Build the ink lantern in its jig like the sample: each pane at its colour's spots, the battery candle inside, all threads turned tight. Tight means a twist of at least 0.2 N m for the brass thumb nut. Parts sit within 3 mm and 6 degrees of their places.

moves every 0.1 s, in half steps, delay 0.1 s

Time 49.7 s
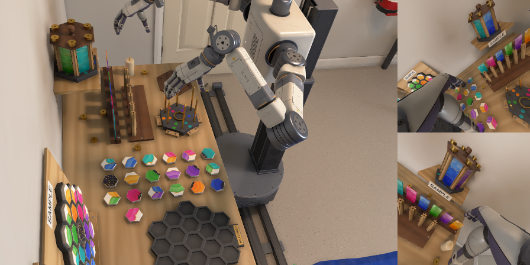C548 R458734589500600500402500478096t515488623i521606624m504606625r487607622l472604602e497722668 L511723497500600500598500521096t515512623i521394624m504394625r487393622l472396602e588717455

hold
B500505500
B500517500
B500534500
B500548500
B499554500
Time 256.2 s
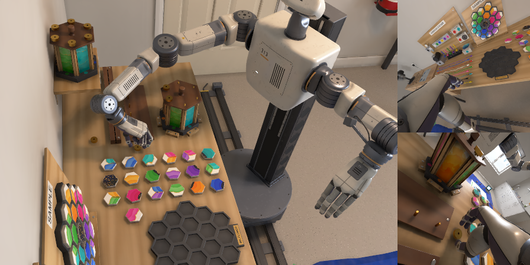C548 R472792494504599487600497508035t515522624i524572625m506572626r490541566l478539560e492731558 L614722402500600500577500564096t515512623i521394624m504394625r487393622l472396602e694720447

R500518500
hold
hold
R500502500
Rt500506500i500494500m500493500
Rt500502500i500499500m500498499
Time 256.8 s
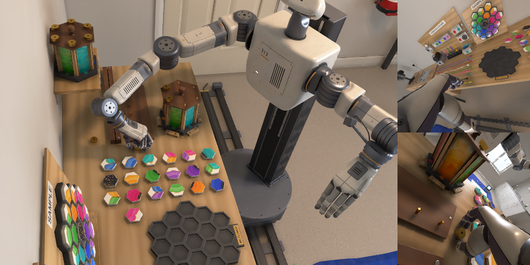C548 R472795494504599487600497508035t515522624i524572625m506572626r490541566l478539560e492733557 L614722402500600500577500564096t515512623i521394624m504394625r487393622l472396602e694720447

Rt500506499i500497500m500497499r500500498l501500499
Rt501511498i499496499m500496498r500500497l501500497
R500502500499500498500t501512498i499494499m500494499
Rt501507499i499496499m500496499r500500497
Rt500504499i500497499r500500497l501500497
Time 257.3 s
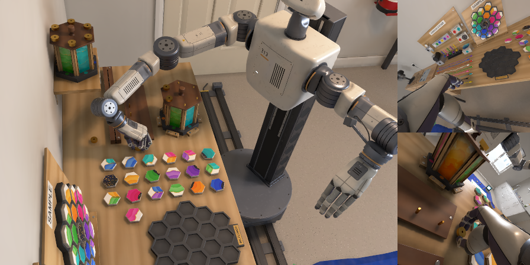C548 R472796494505599487600496508020t516531623i523567625m506565624r490540564l479539557e492733557 L614723402500600500577500564096t515512623i521394624m504394625r487393622l472396602e694720447

Rt500506498i500495499m500497499
R500498500r500500497
R500488500m500496499r500500497l500500498
R503470501500502500500l500500498
R511446506500510500500t501507498r500501497l500500498
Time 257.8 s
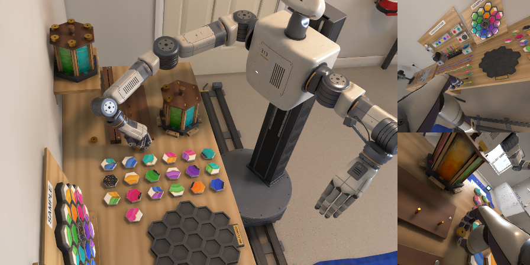C548 R472794494505599487600496508019t515531623i524566625m507564624r490540559l479539554e492733557 L614723402500600500577500564096t515512623i521394624m504394625r487393622l472396602e694720447

R526426511500518500500l500501498e462452579
R544414524500526500500e456442603
R561410530500530500500r499501499e463440611
R573410534499534498500e473444613
R578414536499536498500r499501499l500501499
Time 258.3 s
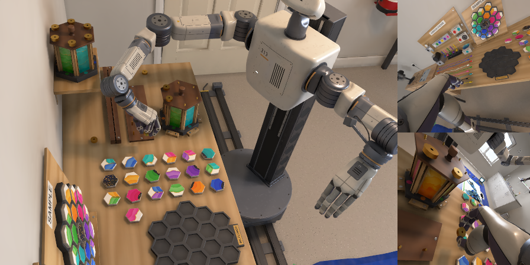C548 R481775499501599486599497489018t515531623i524566625m507564624r490541557l479540552e484722576 L614722402500600500577500564096t515512623i521394624m504394625r487393622l472396602e694720447

R580414542499540498500
R583420547499540498500
R583432554499536498500e506460598
R580446557499532498500e512462592
R570460554499526498500
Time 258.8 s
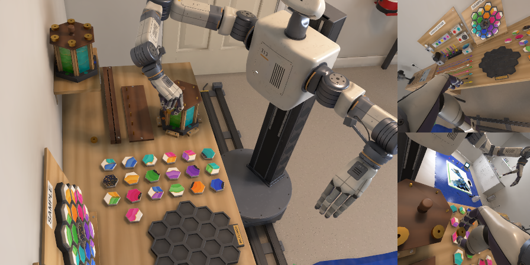C548 R499758509497599486592497461018t515531623i524566625m507564624r490542556l478541551e482711602 L614722402500600500577500564096t515512623i521394624m504394625r487393622l472396602e694720447

R559470548499520498500
R542482535500512500500
R526488524502506499500
R513496512
hold
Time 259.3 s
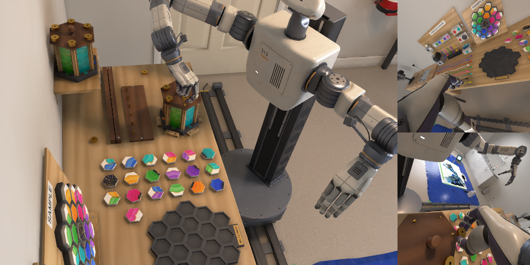C548 R513751520495599486585497447018t515531623i524566625m507564624r490542556l478541551e485707617 L614722402500600500577500564096t515512623i521394624m504394625r487393622l472396602e693720447

hold
hold
hold
R499508503
R500518504
R498526505t502507499r500501499l500501500
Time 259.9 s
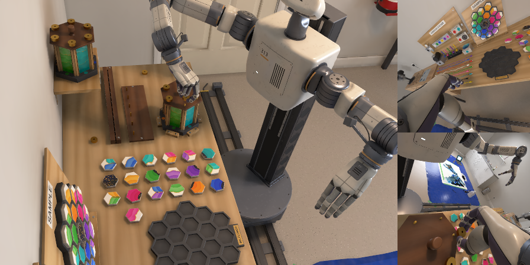C548 R513752520496599487585497447018t515531623i524566625m507564624r490542556l478541551e485707617 L614722402500600500577500564096t515512623i521394624m504394625r487393622l472396602e693720447

R500524504
R500518500
R500510496t501508498i499495499m499496499
R500506494
R500506494
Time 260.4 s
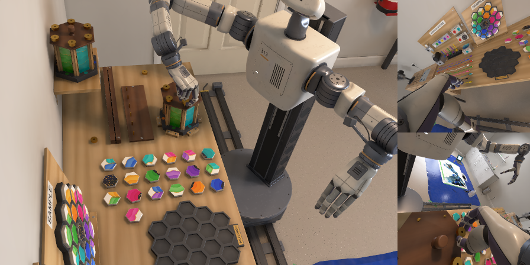C548 R513756520496599487585497447018t516531624i524566625m506564624r490543556l478542551e485709618 L614722402500600500577500564096t515512623i521394624m504394625r487393622l472396602e693720447

R501506497e500494500
R500506500
hold
hold
hold
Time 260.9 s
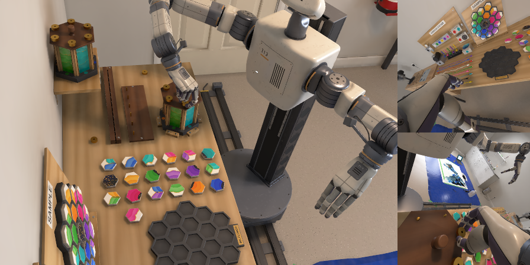C548 R513757520496599487585497447018t516531624i523566625m506563624r490543556l478542551e484708617 L614722402500600500577500564096t515512623i521394624m504394625r487393622l472396602e694720447

R500502500
R500504500t500507498m500498499
Rt500502500i500499500m500499500
Rt500499500i500501500m500501500
Rt500497500i500503500m500503500
Rt500495500i500505500m500506500
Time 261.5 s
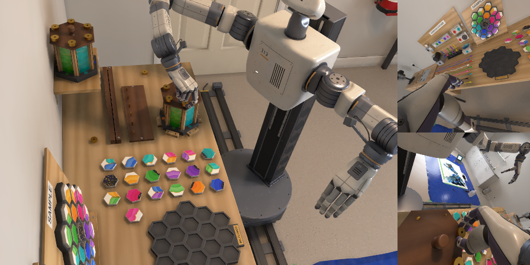C548 R513758520496599487585497447020t516530624i524566625m506564624r490543556l478542551e484709617 L614722402500600500577500564096t515512623i521394624m504394625r487393622l472396602e694720447

Rt500492500i500506500m500507500r500498504l501498503
Rt499493500i500504500m500506501r500499503l501497505
Rr500498507l500499503
Rr500499504l500499505
Rm501501500
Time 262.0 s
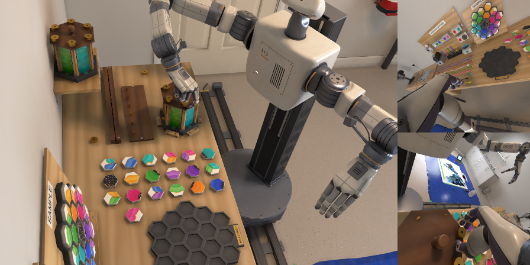C548 R513758520496599487585497447035t515522624i524572625m506572625r490541561l478540555e484709617 L614722402500600500577500564096t515512623i521394624m504394625r487393622l472396602e694720447

Rr500500502l501499504
Rr500500502
R500498500r500500502
R500484500r500500502
R497468499500504500500r500500502l500500501
R488464496500524500500
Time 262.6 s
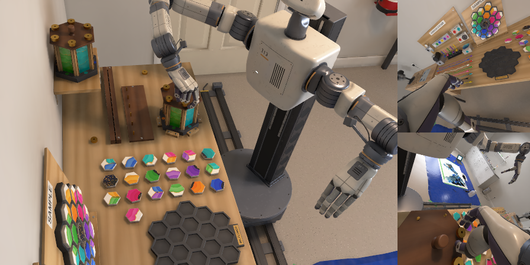C548 R513757520496599487585497447036t515521624i524572625m507572625r490540565l479539559e484708617 L614722402500600500577500564096t515512623i521394624m504394625r487393622l472396602e694720447

R473470491502546499500
R454484486504562499500e511476522
R436492480503572497500e510474515
R424502476503574497500e508476510
R420508475501576497500e507478502
